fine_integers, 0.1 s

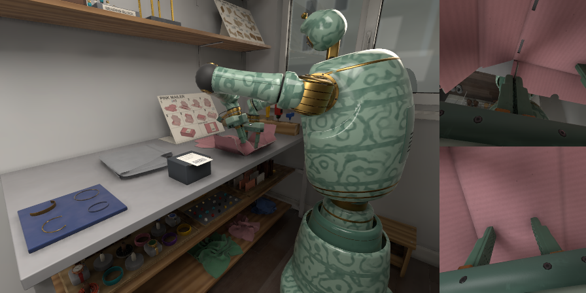R 477 -23 16, 0 15 -99, 100 2 1, 57. L 431 106 75, -40 -1 -92, 2 -100 1, 3. Base. Camera -99 876 338, 63 -71 -30, -75 -66 -2
47678,-2275,1604,-21197,-21728,-1651,5675,43100,10621,7455,30671,214,-6367,267,0,0,0

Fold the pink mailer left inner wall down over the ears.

47467,-2360,559,-21166,-21718,-1608,5766,45169,10536,6140,30254,365,-8187,462,0,-11,-4
